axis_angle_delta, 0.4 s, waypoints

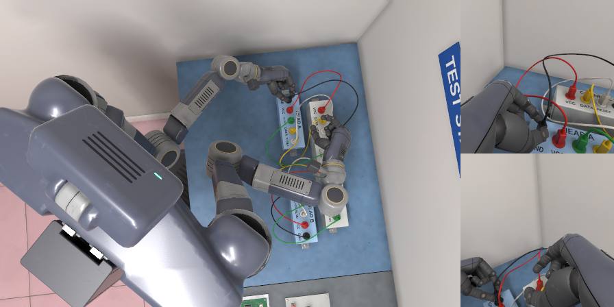R 458 -223 994, 29 67 -68, 95 -15 27, 12, tips 15 28 124, 15 66 125, 7 44 74, -10 40 66, -21 39 60. L 501 -102 890, -12 -71 -69, -96 27 -12, 0, tips 16 -37 125, 16 -59 126, 7 -44 64, -10 -42 57, -22 -41 52. Base. Camera 148 -143 2012, 9 7 -99, 61 -79 0

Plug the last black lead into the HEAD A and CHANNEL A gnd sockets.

right position: 0.0 0.0 -0.1; gripper: 1.2; thumb: 0.0 -0.1 0.0; index: 0.0 -0.1 0.0; middle: 0.0 0.0 0.0; ring: 0.0 0.0 0.0; little: 0.0 0.0 0.0
left position: 0.0 0.0 -0.6; thumb: 0.1 -1.2 -0.4; index: 0.2 1.2 -0.4; middle: 0.0 0.0 0.0; ring: 0.0 0.0 0.0; little: 0.0 -0.1 -0.1
base: 0.0 0.0 0.0
